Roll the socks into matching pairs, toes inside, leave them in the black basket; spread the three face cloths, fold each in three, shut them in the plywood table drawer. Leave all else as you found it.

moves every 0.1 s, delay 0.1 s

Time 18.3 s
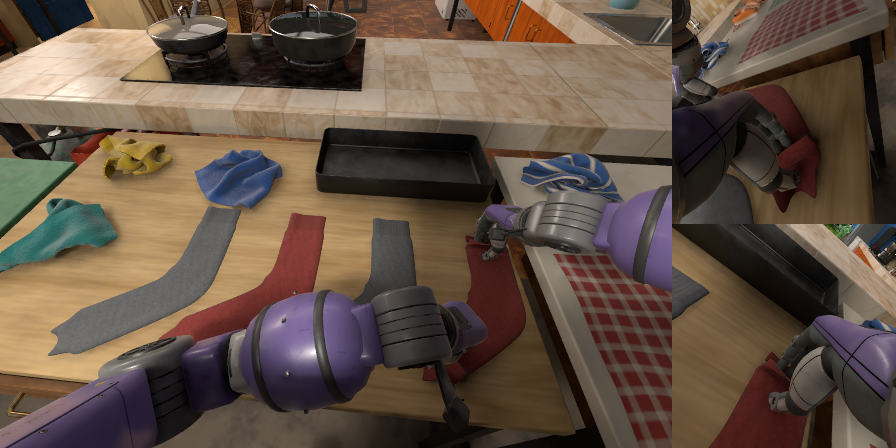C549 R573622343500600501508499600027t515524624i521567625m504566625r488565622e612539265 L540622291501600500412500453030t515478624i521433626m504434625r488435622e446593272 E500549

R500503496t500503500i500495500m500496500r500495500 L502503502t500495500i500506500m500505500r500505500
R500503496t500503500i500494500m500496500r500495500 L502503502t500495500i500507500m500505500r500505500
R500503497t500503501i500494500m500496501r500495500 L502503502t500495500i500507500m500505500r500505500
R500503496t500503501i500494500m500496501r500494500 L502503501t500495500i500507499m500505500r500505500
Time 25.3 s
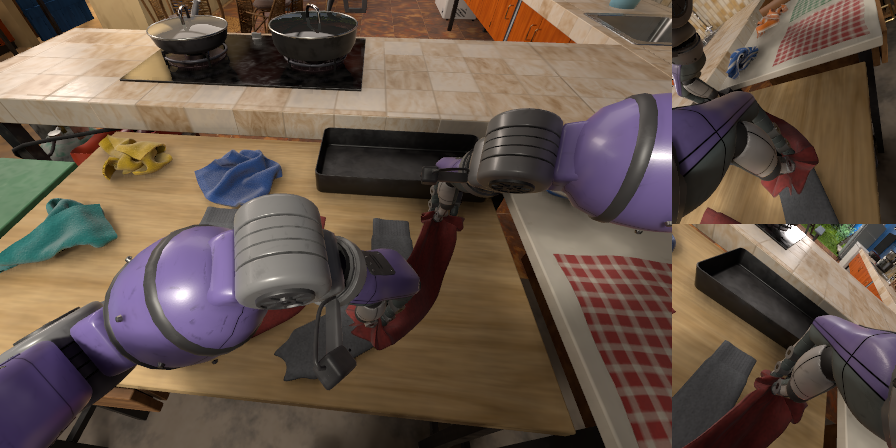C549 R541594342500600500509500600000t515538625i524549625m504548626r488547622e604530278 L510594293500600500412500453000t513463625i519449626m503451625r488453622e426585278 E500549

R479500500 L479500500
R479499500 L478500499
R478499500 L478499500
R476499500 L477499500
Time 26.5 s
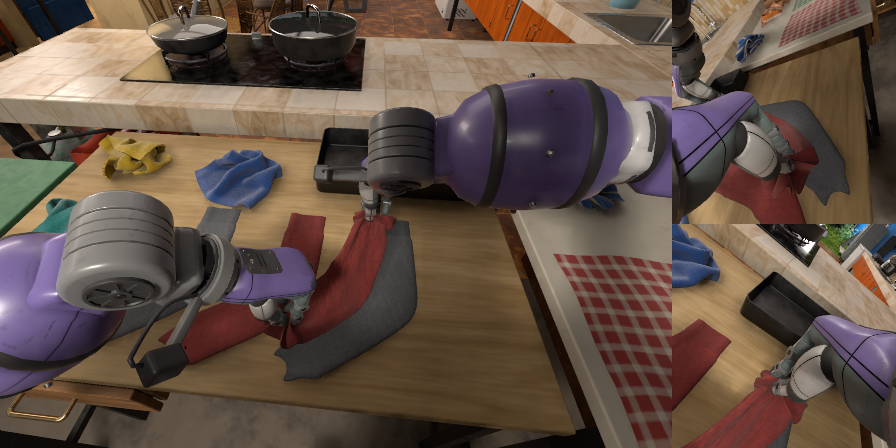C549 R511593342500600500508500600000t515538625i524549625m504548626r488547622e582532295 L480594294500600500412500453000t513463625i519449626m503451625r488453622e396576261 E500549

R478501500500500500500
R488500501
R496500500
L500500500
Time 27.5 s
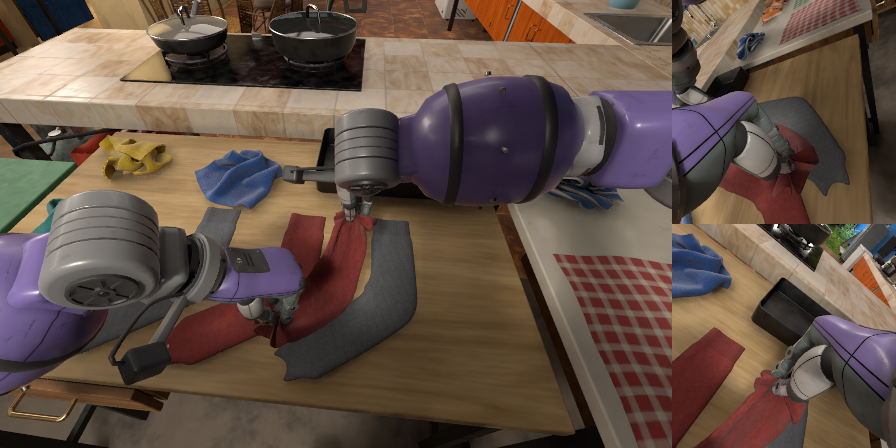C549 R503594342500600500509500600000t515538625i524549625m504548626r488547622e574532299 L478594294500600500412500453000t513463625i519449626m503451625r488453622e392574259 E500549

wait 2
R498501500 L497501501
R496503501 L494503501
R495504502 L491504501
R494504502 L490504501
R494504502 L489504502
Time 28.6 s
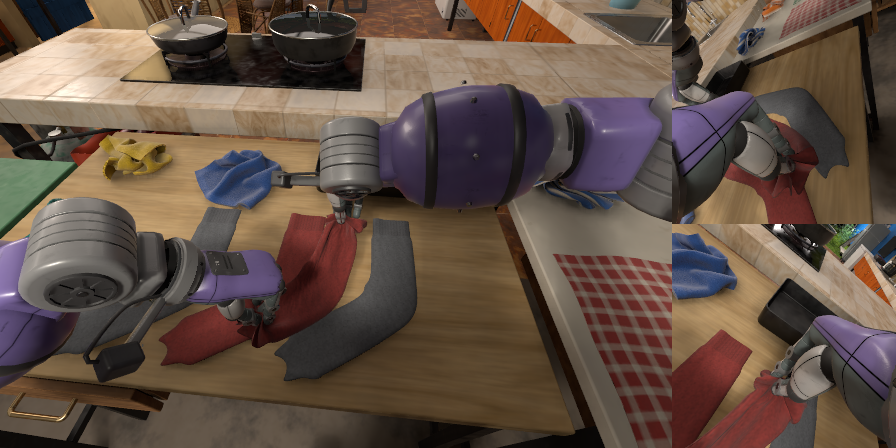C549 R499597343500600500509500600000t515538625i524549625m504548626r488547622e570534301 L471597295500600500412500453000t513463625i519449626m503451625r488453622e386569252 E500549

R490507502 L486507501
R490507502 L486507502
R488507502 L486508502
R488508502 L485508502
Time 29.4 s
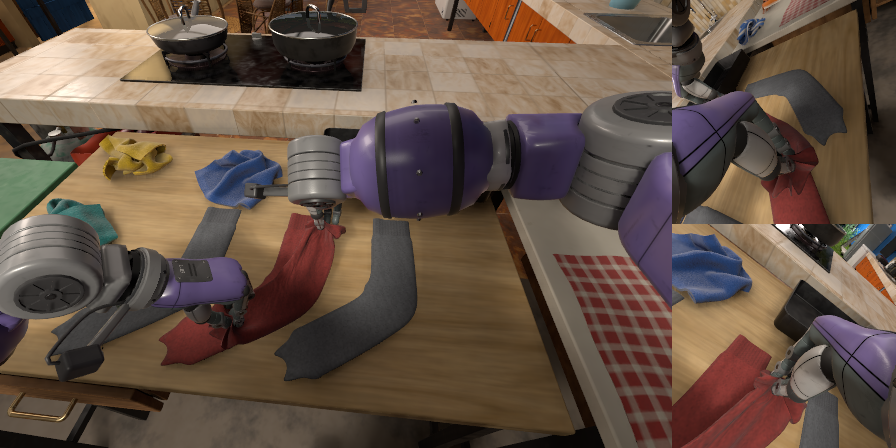C549 R489603345500600500509500600000t515538625i524549625m504548626r488547622e559539303 L459604297500600500412500453000t513463625i519449626m503451625r488453622e378560242 E500549

R485508502 L484509502
R485509502 L486508502
R486509502 L487509501
R488510502 L488510502
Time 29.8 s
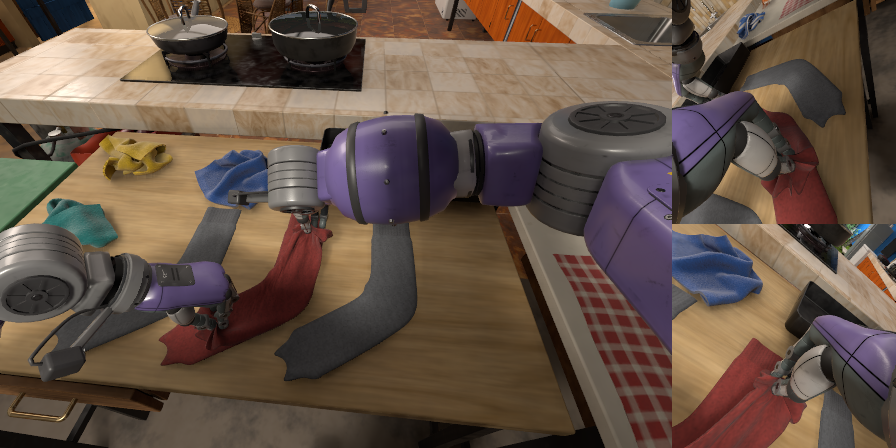C549 R483607346500600500509500600000t515538625i524549625m504548626r488547622e553541303 L452607298500600500412500453000t513463625i519449626m503451625r488453622e375554239 E500549

R491510502 L490511502
R493512503 L493512503
R495513503 L495513503
R495513503 L496512503
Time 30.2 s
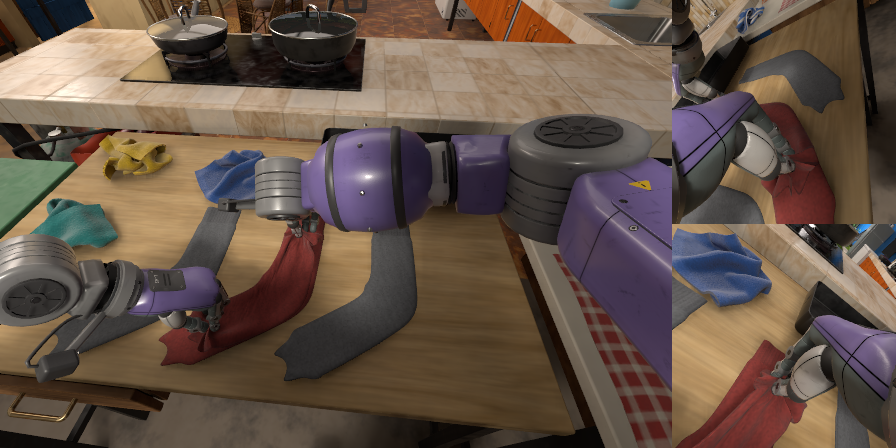C549 R479612347500600500509500600000t515538625i524549625m504548626r488547622e548544303 L448612299500600500412500453000t513463625i519449626m503451625r488453622e374553237 E500549

R496512503 L496512503
R497510502 L497511502
R497510501 L498510501
R498510501 L498509501
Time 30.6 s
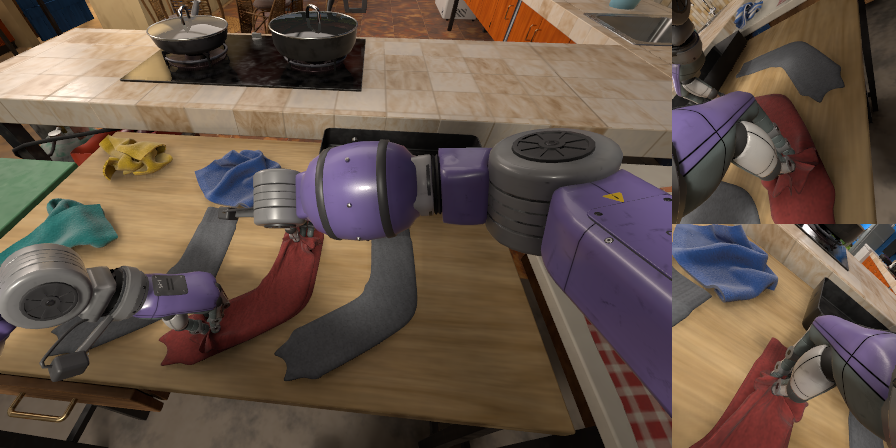C549 R477617348500600500509500600000t515538625i524549625m504548626r488547622e545547303 L446617300500600500412500453000t513463625i519449626m503451625r488453622e375555237 E500549

R499508501 L499508501
L499505501
R500501500
L500500500
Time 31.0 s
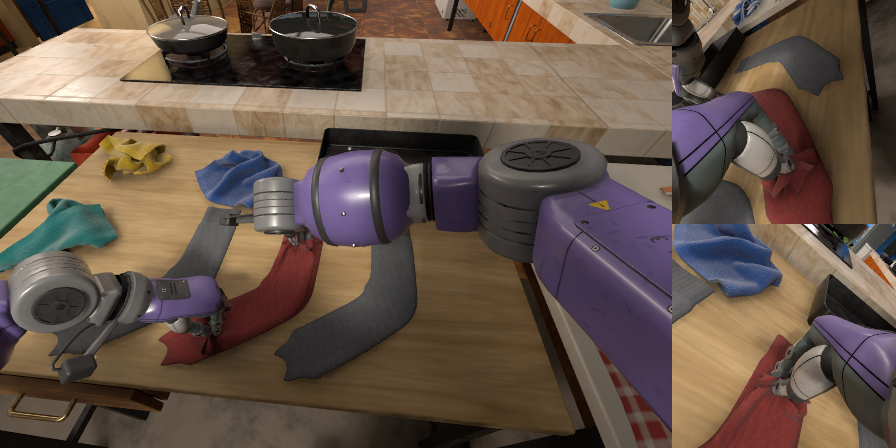C549 R476620349500600500509500600000t515538625i524549625m504548626r488547622e543549302 L445621300500600500412500453000t513463625i519449626m503451625r488453622e376557237 E500549

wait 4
L501500499
hold
hold
hold
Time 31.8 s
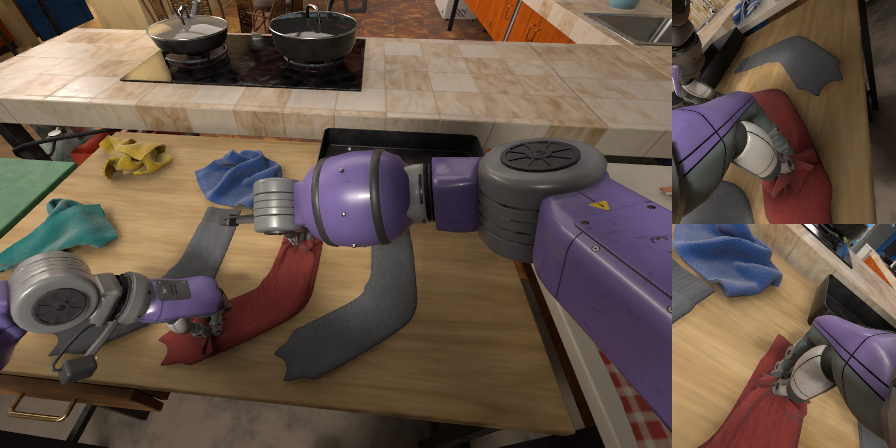C549 R476620349500600500509500600000t515538625i524549625m504548626r488547622e543549302 L446621300500600500412500453000t513463625i519449626m503451625r488453622e376557237 E500549

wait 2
R500500501t502520492i496490495m500497497r499503500 L498500500t504480492i500511495m501503498r499496500
R500501503t501501498i498505501m499512501r499516502 L497500499t502498498i502494500m500487501r499485502
R500501504t500479500i500525501m500528501r499533502 L497501498t502520500i502476501m500475501r498469501
R500500503t501471500i500532499m500531500r500532500 L498501498t501528500i501471500m501472500r499471500
R500500503t500473500i499527499m501520499r501519498 L498500499t500527500r501483499
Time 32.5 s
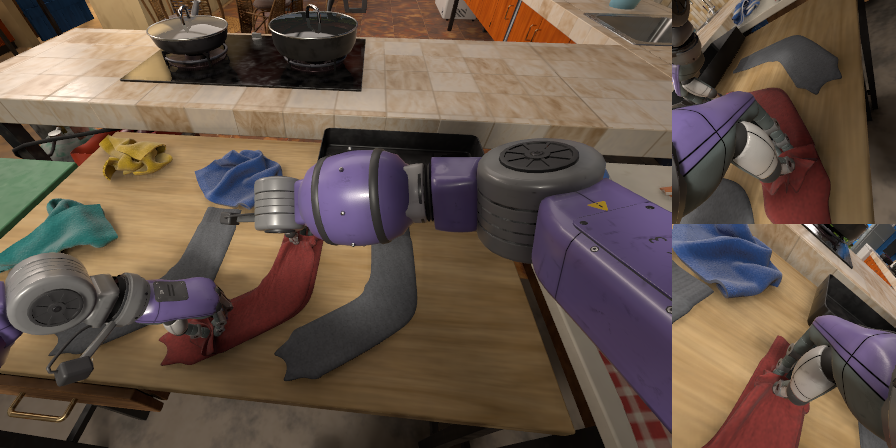C549 R476620350500600500509500600010t515535624i522557627m503561626r486564624e543549302 L445621300500600500412500453011t515466624i521441626m503439626r486438624e375556236 E500549

R500500503t500487500m500511499r501508498 L497500499t500513500i500487499m501487500r502489498
R501500503t500496500 L497500499m500493500
R501500503 L497500499
R500500503 L497500498
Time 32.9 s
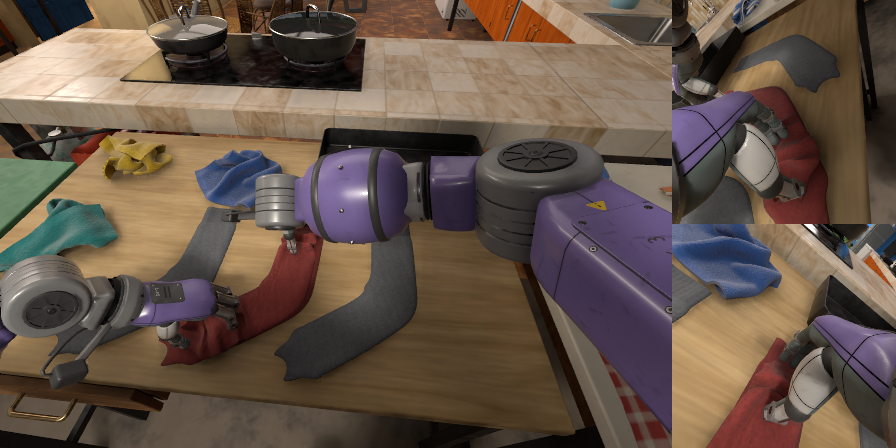C549 R476620351500600500509500600060t515509625i521584626m504583625r487584622e543549302 L444621299500600500412500453059t515491624i521417626m504417626r487417622e375554236 E500549

R500500503 L497500498
R500501503 L497500499
R500501503 L497501499
R500500503 L497501499
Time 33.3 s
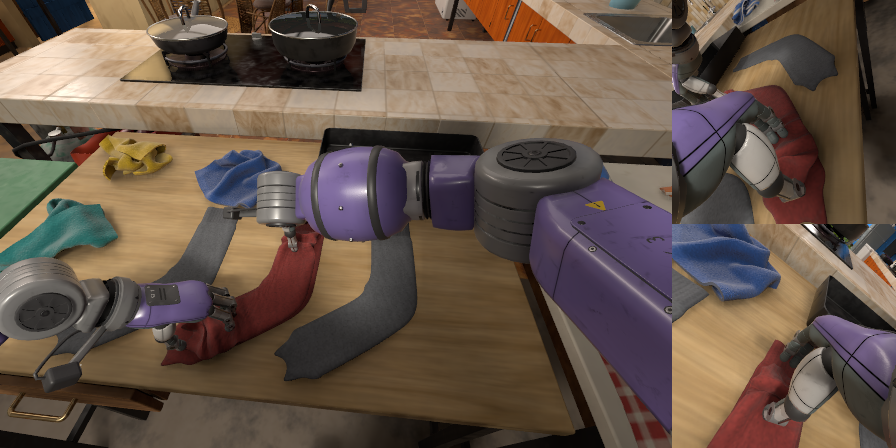C549 R476621353500600500509500600060t515509625i521584626m504584625r487584622e542549302 L442621298500600500412500453061t515491625i521416626m504416626r488415621e374552235 E500549

R500500503 L497500498
R501500503 L498500498
R501500503 L498500499
R501500503 L497500499
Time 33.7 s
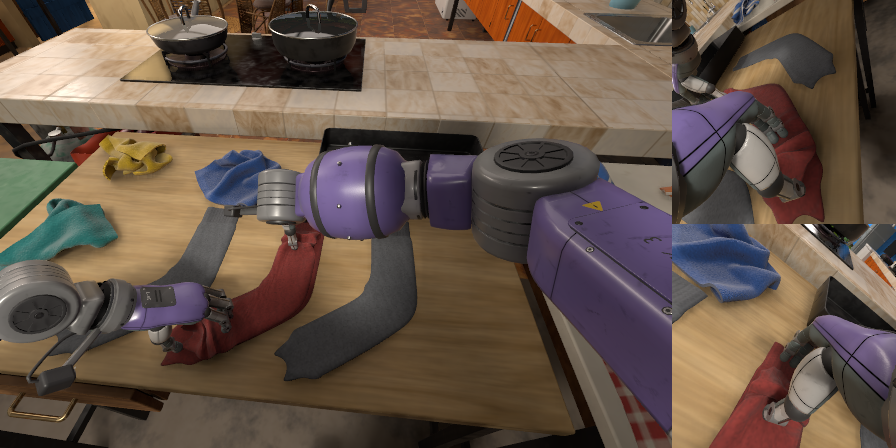C549 R476621354500600500509500600060t515509625i521584626m504584625r487584622e542549302 L441621298500600500412500453061t515491625i521416626m504416626r488415621e374551235 E500549

R500500503 L497500499
R500500503 L497501498
R500501503 L497501498
hold
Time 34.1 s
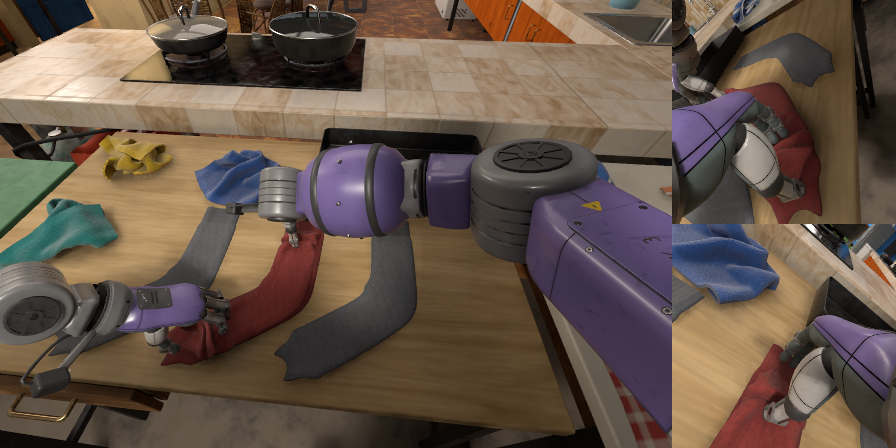C549 R477621355500600500509500600060t515509625i521584626m504584625r487584622e542549302 L440621297500600500412500453061t515491625i521416626m504416626r488415621e373549234 E500549

hold
L500500500
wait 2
R500496500 L500496500
R500491500 L500492500
R500488500 L500489500
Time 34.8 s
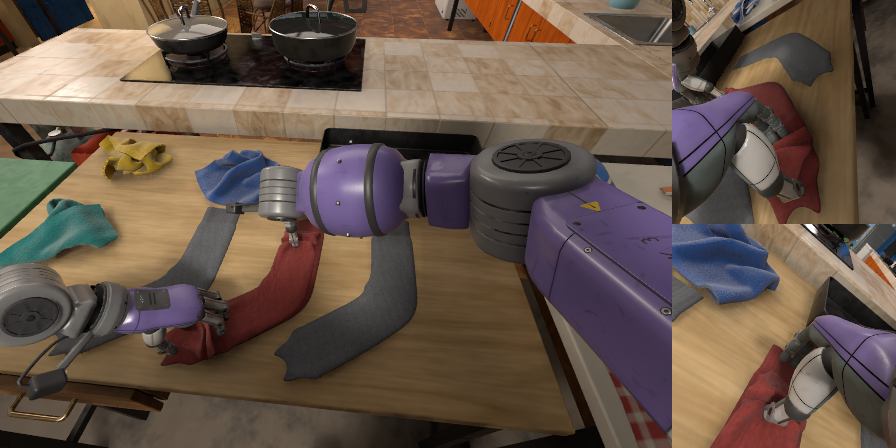C549 R477620355500600500509500600060t515509625i521584626m504584625r487584622e541549302 L440621297500600500412500453061t515491625i521416626m504416626r488415621e373548234 E500549

R500487500 L500487500
R500487500 L500486500
R500487500 L500487500
R500488500 L500489500
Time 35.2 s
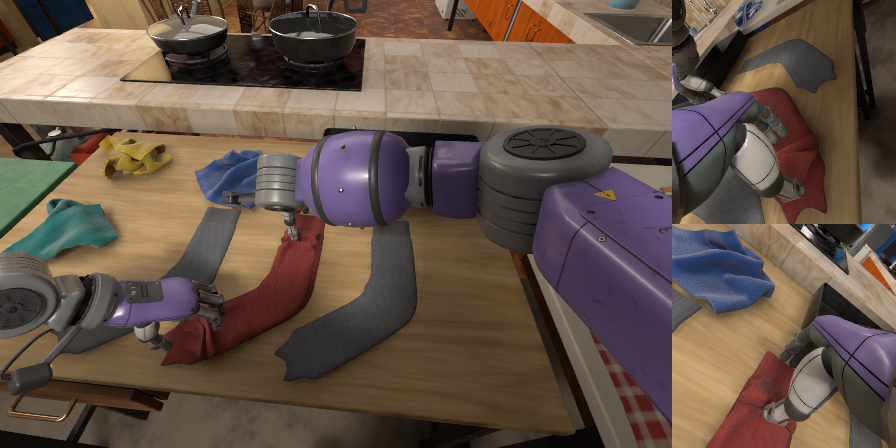C549 R477615355500600500509500600060t515509625i521584626m504584625r487584622e543546303 L440615297500600500412500453061t515491625i521416626m504416625r488415621e372544234 E500549

R500490500 L500490500
R500495500 L500494500
hold
hold
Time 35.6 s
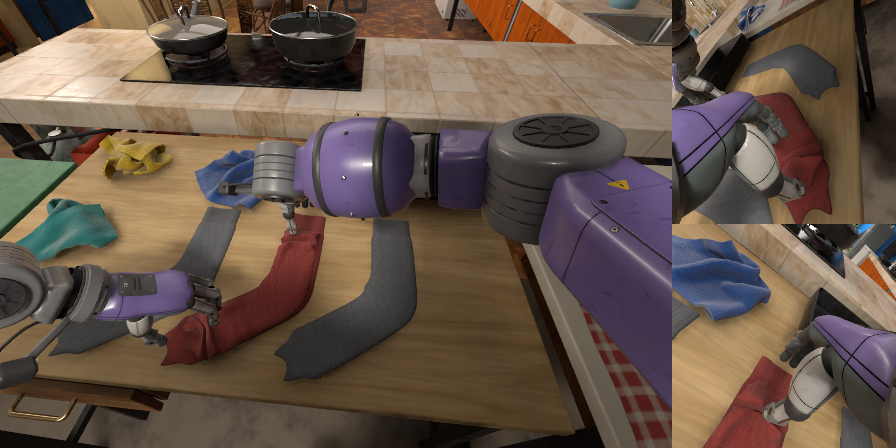C549 R477611355500600500509500600060t515509625i521584626m504584625r487584622e543544303 L440611297500600500412500453061t515491625i521416626m504416625r488415621e371541234 E500549

R500500497t500503500i500498500m500497500r500497500 L502501501t500496500i500502500m500503500r500503500
R500501492t500509500i500492500m500491500r500492500 L505501502t500490500i500507500m500509500r500508500
R500502490t500512500i500489500m500488500r500489500 L506502502t500488500i500511500m500512500r500512500
R500504489t500503500i500499500m500499500r500495499 L506503503t500498500i500501500m500501500r500506500
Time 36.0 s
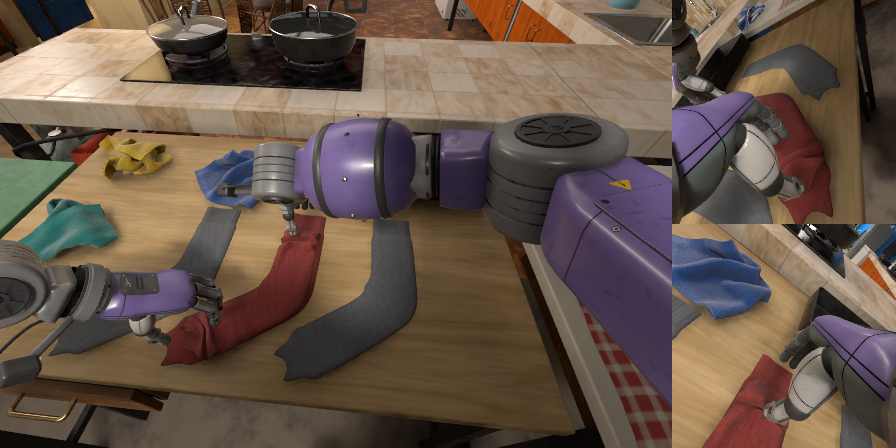C549 R477611354500600500509500600054t515512625i521581626m504580625r487581622e544544303 L440611297500600500412500453054t515487625i521418626m504419626r488419621e372543235 E500549

R500505489t500510498i500495499m500498499r500495499 L506504503t500491498i500505499m500502499r500505500
R501505489t500503500i500496500m500497500 L505505502t500497500i500504500m500503500
R500506491t500504499i500495499m500497499r500498500 L504506501t500496499i500505499m500503499
R500508494t501510498i500492499m500495499 L503507501t501490498i500508499m500505499
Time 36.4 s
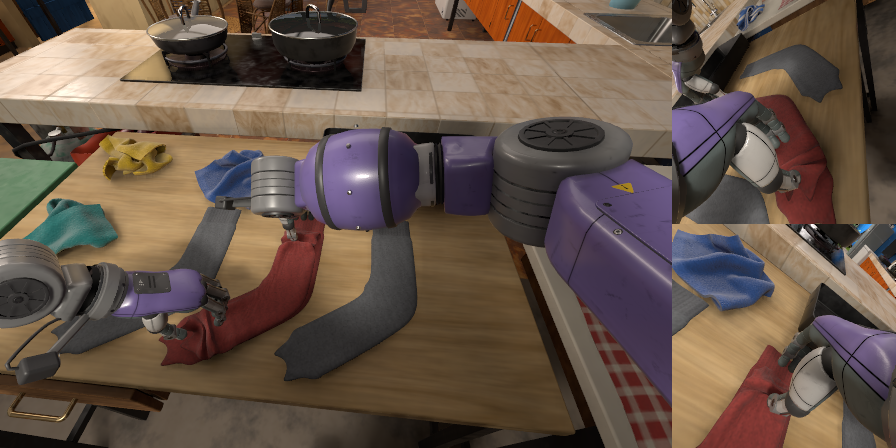C549 R477613349500600500509500600036t515523624i521574625m504574625r487573621e545544303 L443613298500600500412500453037t515478624i521426625m504425625r488427621e373548235 E500549

R500508496t500501500i500498500m500499500 L502508501t500499500i500501500m500501500
R500508499t500507499i500496500m500498500 L501508501t500494499i500504500m500502500
R500509500t499494502i500503501m500501501 L500509500t499506502i500497501m500499501
R500510500t500495501 L500510500t500505501
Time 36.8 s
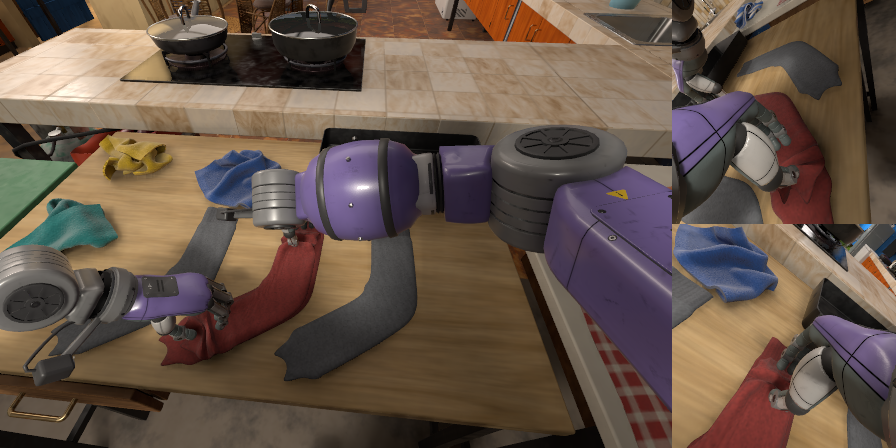C549 R477616347500600500509500600028t515527623i521569625m504571625r487573621e545546303 L444616299500600500412500453029t515473623i521430625m504428625r488428621e374552236 E500549

R499509500t500494501 L500509500i500497500
R500507500 L500507500t500502500
R500504500i500501500 L500504500
hold
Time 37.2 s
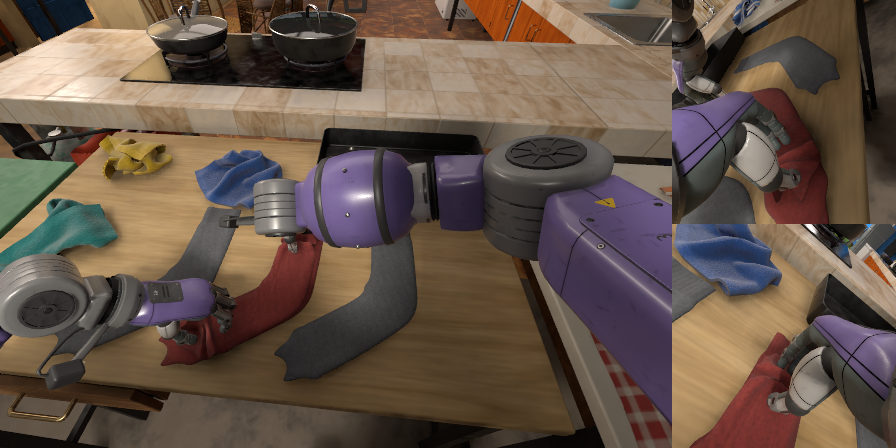C549 R477620347500600500509500600034t515522624i521571626m504572625r487573621e544548302 L444620299500600500412500453035t515478624i521428625m504428625r488428621e375554236 E500549

R500500500
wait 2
R500501500 L500501500
hold
R500502500 L500502500
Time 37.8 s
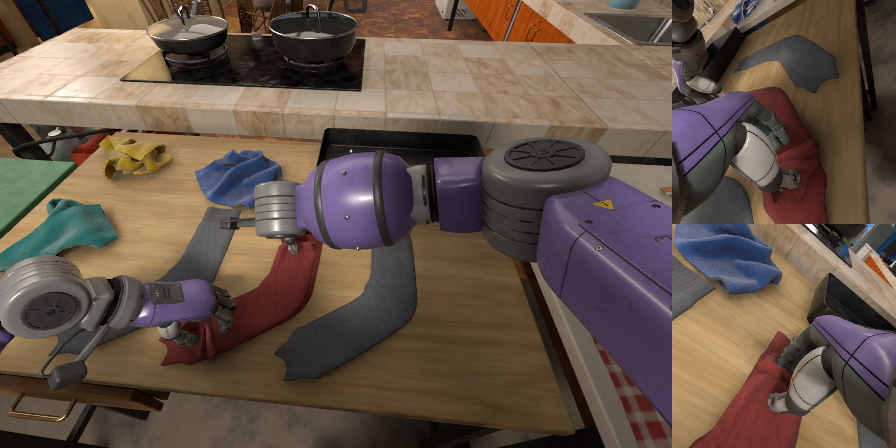C549 R477621347500600500509500600035t515522624i521572626m504572625r487573621e544549302 L444621299500600500412500453035t515478624i521428625m504428625r488428621e375554236 E500549

R500502500
R500502500 L500502500
R500502500
R500502500 L500502500
